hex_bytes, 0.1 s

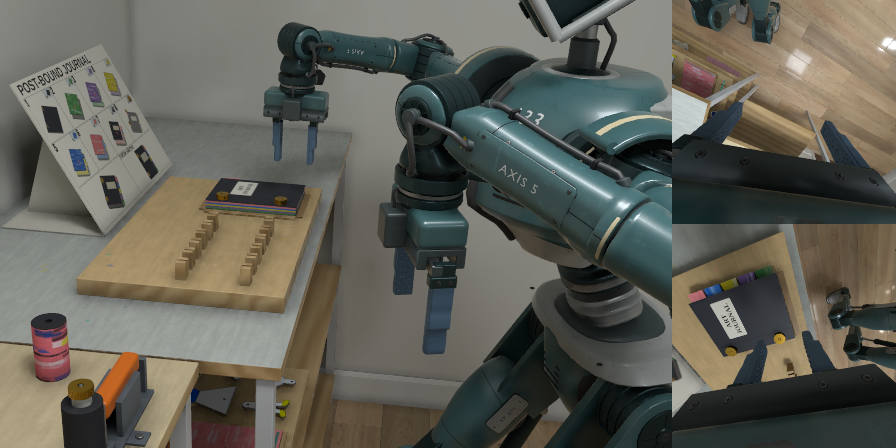R -54 448 1454, -1 100 0, 98 1 -17, 50. L 103 385 738, 0 100 2, 17 2 -98, 110. Base. Camera 586, 2 37 93, 100 -5 0

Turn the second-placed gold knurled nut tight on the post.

8A886D79F8097FC80382D800800800800800800000800800800
